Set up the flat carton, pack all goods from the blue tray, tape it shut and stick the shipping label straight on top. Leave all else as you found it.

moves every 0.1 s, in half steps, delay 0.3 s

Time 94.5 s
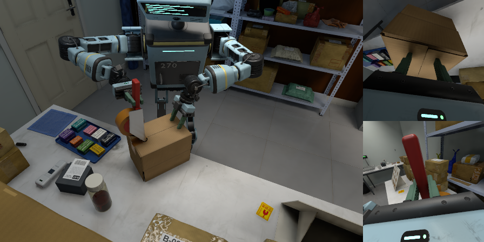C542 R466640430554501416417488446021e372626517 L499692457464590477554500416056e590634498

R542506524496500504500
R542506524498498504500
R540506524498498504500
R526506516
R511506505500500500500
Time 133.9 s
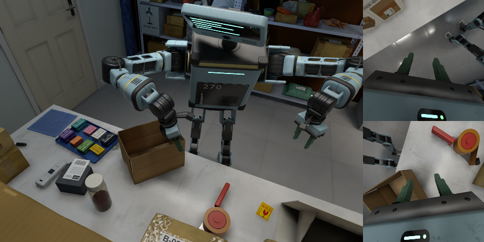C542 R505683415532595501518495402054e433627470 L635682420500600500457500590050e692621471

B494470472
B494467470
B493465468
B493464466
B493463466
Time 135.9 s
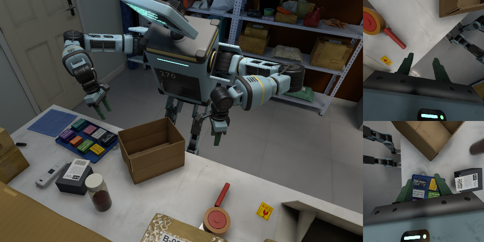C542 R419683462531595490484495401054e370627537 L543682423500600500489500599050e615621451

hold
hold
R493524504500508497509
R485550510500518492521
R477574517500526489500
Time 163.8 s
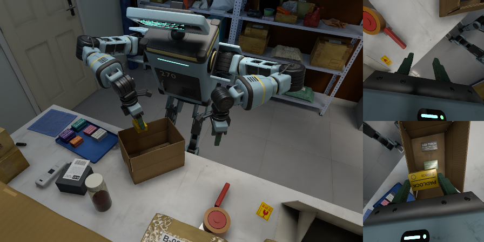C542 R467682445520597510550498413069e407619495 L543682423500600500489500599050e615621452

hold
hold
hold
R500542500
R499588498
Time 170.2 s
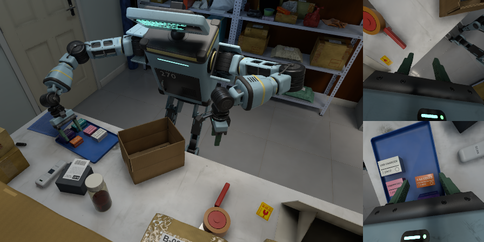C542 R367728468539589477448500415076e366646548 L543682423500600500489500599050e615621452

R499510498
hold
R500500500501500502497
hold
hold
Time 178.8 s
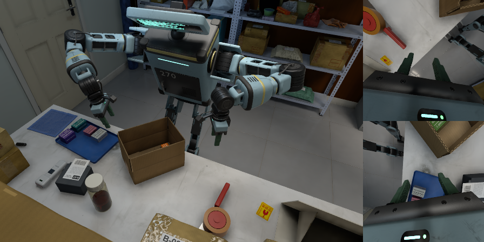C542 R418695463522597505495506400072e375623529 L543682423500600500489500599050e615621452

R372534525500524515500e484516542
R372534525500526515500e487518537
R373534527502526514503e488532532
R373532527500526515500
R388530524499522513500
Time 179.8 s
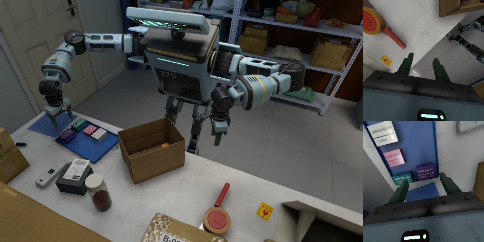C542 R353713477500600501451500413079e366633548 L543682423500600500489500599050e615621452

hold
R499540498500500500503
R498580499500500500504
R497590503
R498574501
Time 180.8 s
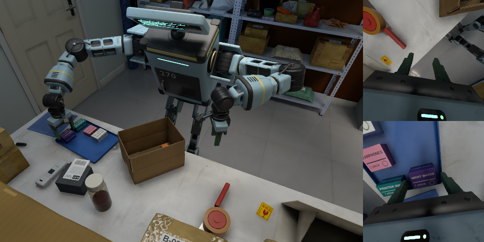C542 R351733477498600501450500413083e367642543 L543682423500600500489500599050e615621452

R500500500500500500497
hold
hold
R501500502500500500497
hold
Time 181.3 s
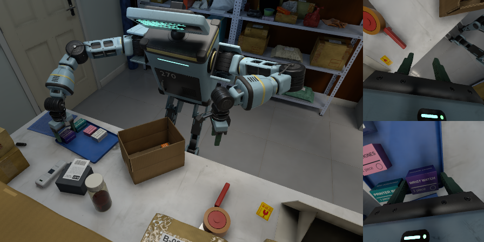C542 R351737477498600500450499413083e368643542 L543682423500600500489500599050e615621452

R500500500500500500497
hold
R500500500500500500497
hold
R500500500500500500497
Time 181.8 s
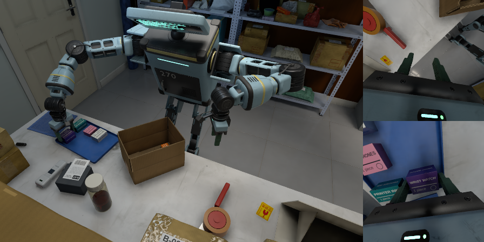C542 R351737477498600500450499413074e368643542 L543682423500600500489500599050e615621452

hold
R500500500500500500497
hold
R500500500500500500497
hold
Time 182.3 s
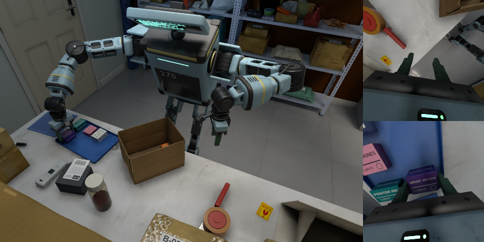C542 R351737477498600500450499413068e368643542 L543682423500600500489500599050e615621452

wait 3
R500474500
R504446499500498500500
R520424490500494500500
R541418485500490500500
R565420472500482500500
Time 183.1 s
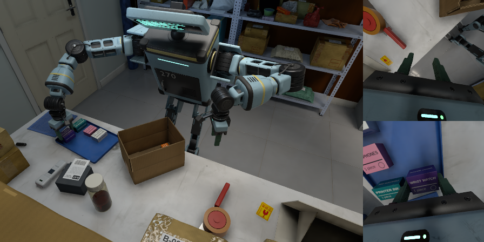C542 R351733477498600500451499413065e367643543 L543682423500600500489500599050e615621452

R585430462500476500500e507462481
R599438454500472500500e512460470
R607438452500470500500
R610440453500470500500
R610440453498470501500
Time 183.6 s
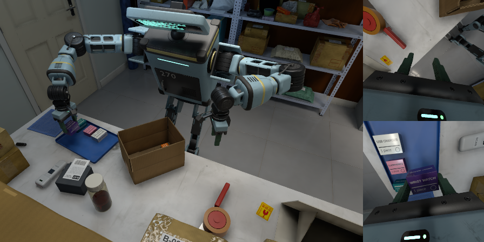C542 R367713470498600500465499406065e367633544 L543682423500600500489500599050e615621452

R610440453498470501500e530464442
R609440451500470500500
R609442451500470500500
R610446453500472500500
R609450451500470500500e554468433
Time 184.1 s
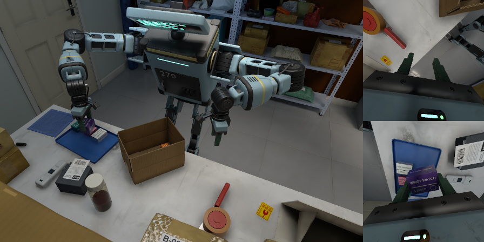C542 R396697457498600498492498400065e373624532 L543682423500600500489500599050e615621452

R613456450500470500500
R617466449500470500500
R617480449502470499500
R617488449502470499500
R615494450502472499500e589500432
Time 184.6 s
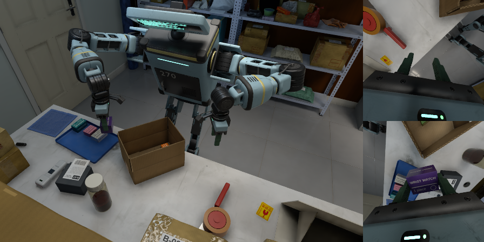C542 R426684444498600497520498402065e387616514 L543682423500600500489500599050e615621452

R593498462500478500500
R562500475500484500500
R528500488
hold
R498500499
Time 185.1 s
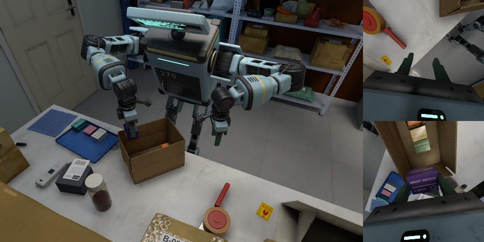C542 R454682432498600499543500410065e408616496 L544682423500600500489500599050e615621452

hold
R500508500
R500542500
R498584499
R498616499
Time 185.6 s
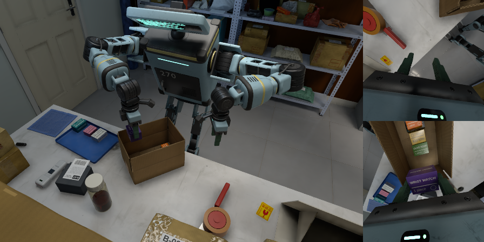C542 R456682431499600499545500411065e411617494 L543682423500600500489500599050e615621452

R499626498
R499632498e510564485
R499628498e515566486
R500616500
R500598500
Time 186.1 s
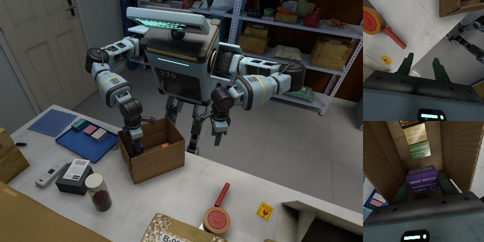C542 R456708431499600499545500410065e411629491 L543682423500600500489500599050e615621452

R499572498
R500548500
R500522500
hold
hold
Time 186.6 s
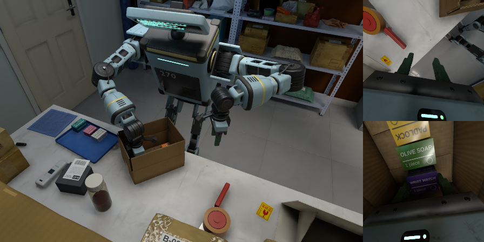C542 R456734431499600499544500410065e415645488 L543682423500600500489500599050e615621452

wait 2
R500494500500500500513
R500466500
R500430500
R500392500
R501372502
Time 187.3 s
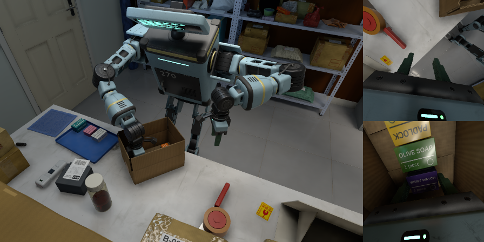C542 R456735431499600499545500410077e415647488 L543682423500600500489500599050e615621452

R501364502e489416513
R497370505501504502500
R488388509501516502500
R477414515500528500500
R465444522498544501500
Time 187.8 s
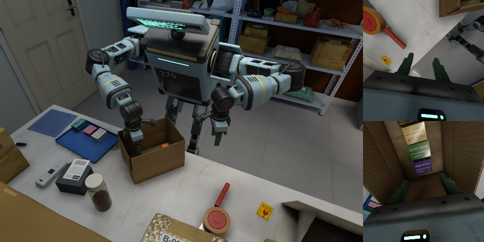C542 R456704431498600498544499410078e411630490 L543682423500600500489500599050e615621452

R452470528497558503500
R444490532497568503500
R441498535497574503500e464476535
R439500535497576503500e463476539
R439500535497574503500e463482539
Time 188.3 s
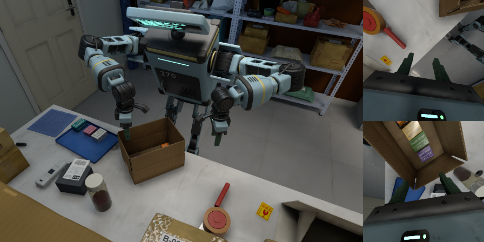C542 R447687437496600498508498400078e404617497 L543682423500600500489500599050e615621452

R440502537497574503500e467482538
R439500535495576504500
R439502535495576504500
R439504535497574503500
R441506535495574504500
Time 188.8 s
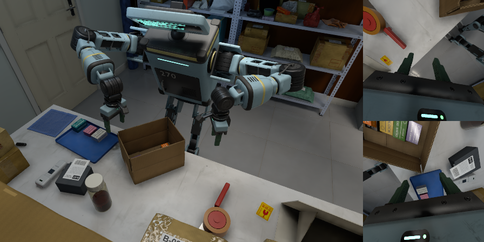C542 R429687447491600499437493423078e393610510 L543682423500600500489500599050e615621452

R441510535493574504500e477490535
R444512536493574504500e477494535
R443512534493574506503e468514536
R443518534493576506500
R444520532491574505500e469520538
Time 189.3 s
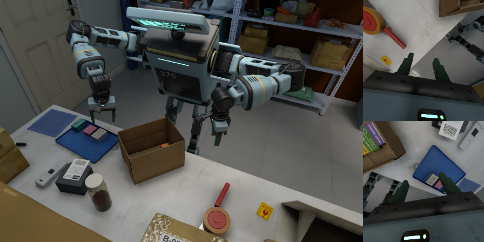C542 R414689456487599501404488474078e387609518 L543682423500600500489500599050e615621452

R445524534489574507500e465528541
R445526534489574507500e465540539
R446526531488574508500e473528537
R445532534489574507503e476530534
R446528529488574508500e478524535
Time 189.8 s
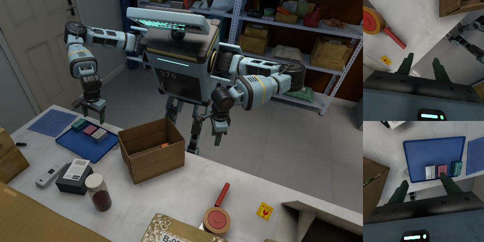C542 R398694465483598503414483549081e376616530 L543682423500600499489501599050e615621452

R447534533489574507500e476540534
R446530531488572509500
R445532534488572509503
R447532533488574508500
R447530533488574508500
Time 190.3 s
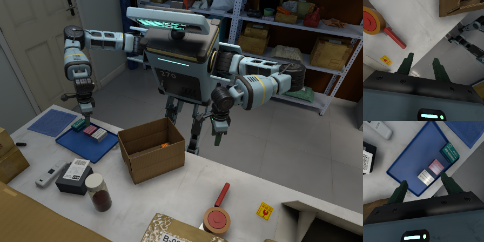C542 R383703474478597506466486593084e370624540 L543682423500600500489500599050e615620452

R447532533488574508500e488534530
R448530531490570509500
R461524525491556506500
R473512516493538504503
R488508508497518503500
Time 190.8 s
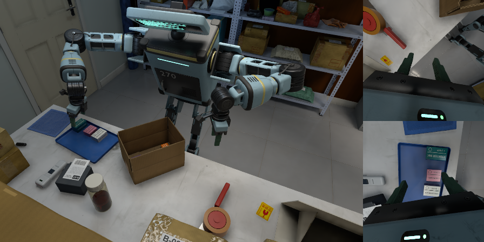C542 R371711482477597511527496596087e367630546 L543682423500600500489500599050e615621452

hold
hold
R500500500
hold
hold
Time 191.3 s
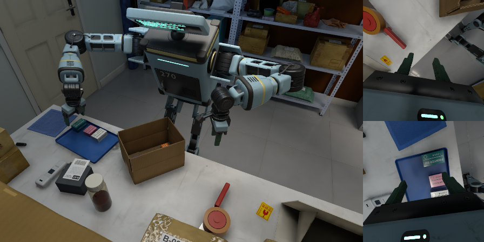C542 R366713485476596513549501587090e366633550 L543682423500600500489500599050e615621452

B498498500
B491491500
B483483499
R498500507 B478477499
B477476499
B482481500
B490490500
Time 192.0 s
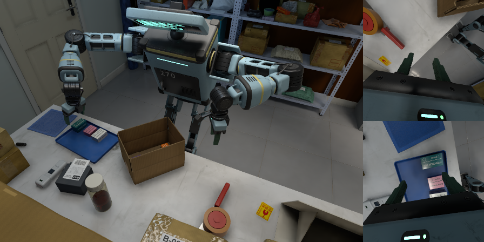C542 R364713489476596513549500587090e364633554 L542683426500600500489500599050e613621456

hold
hold
hold
hold
hold
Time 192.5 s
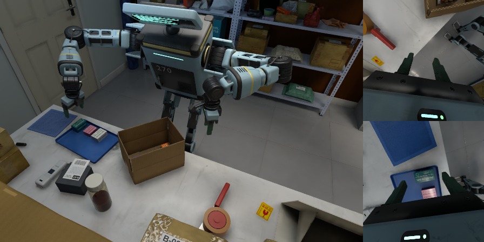C542 R359713501477596512549501587090e360633565 L537682438500600499490501599050e609621466

hold
hold
R503542503500498500503
R504580507502496499500
R505590509
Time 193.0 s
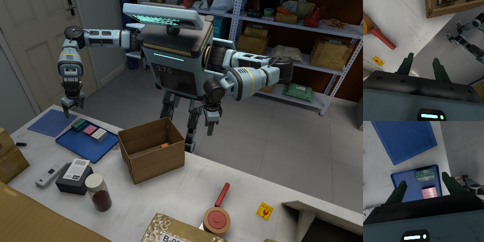C542 R360713500476596513549501587090e360633565 L537682437500600500490500599050e609621466

R503574503500498500500e501540489
R502562501
R501552502
R500532500
hold
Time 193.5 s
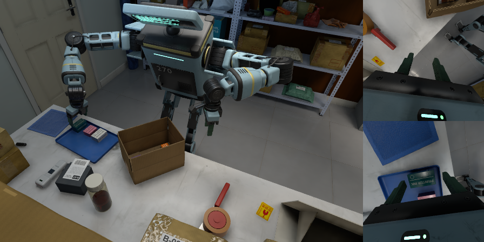C542 R360730501476596513547500588093e360641561 L537682437500600500490500599050e609621466

hold
R500498500500500500497
hold
R500500500500500500497
hold
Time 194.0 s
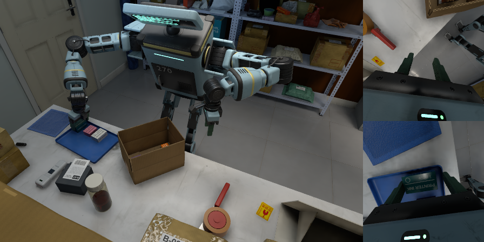C542 R361737502476596513547500588093e361644560 L537682437500600500490500599050e609621466

R500500500500500500497
hold
R500500500500500500497
hold
R500500500500500500497
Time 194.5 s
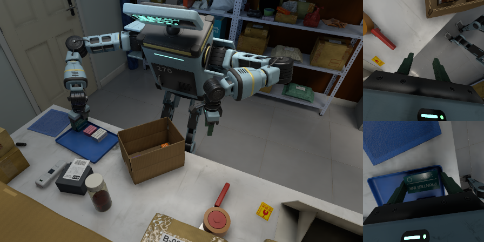C542 R361737502476596513547500588084e361644560 L537682437500600500490500599050e609621466

hold
R500500500500500500497
hold
R500500500500500500497
hold
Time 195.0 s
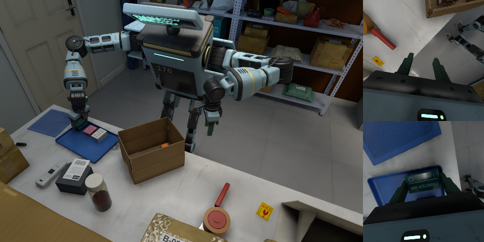C542 R360737502476596513547500588075e361644560 L537682437500600500490500599050e609621466

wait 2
R500474500500498500500
R503444497500496500500
R515426494501486498500
R526422491503472497500
R539428483505454495500e501470502
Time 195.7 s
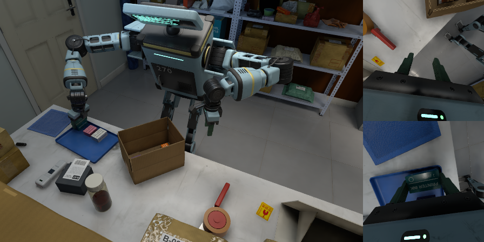C542 R361734502476596513546500589074e361644560 L537682437500600500490500599050e609621466

R551440475507442494500e502470493
R561450473506432492500e505474486
R565454472506428492500e506476484
R567454471506426492500e508476477
R567454471506426492500
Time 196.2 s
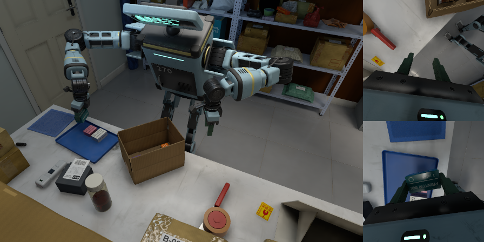C542 R372714496477597506503495600075e361635562 L537682437500600500490500599050e609621466

R569456473508426492500
R567452471506426492500
R569454473506426492500
R567454473506428492500e514474469
R567454473506426492500e517474464
